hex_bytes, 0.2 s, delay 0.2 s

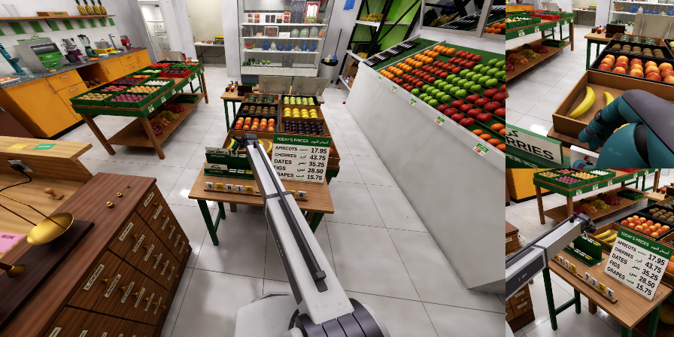R -125 664 896, -55 83 8, 13 -1 99, 19, tips 15 30 122, 24 65 123, 7 65 122, -8 30 75, -18 31 67. Base. Camera 838, 0 68 73, 100 0 0

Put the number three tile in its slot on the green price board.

8DE673831800800800C958008008008008008008008008008008008008007FC80D800800800
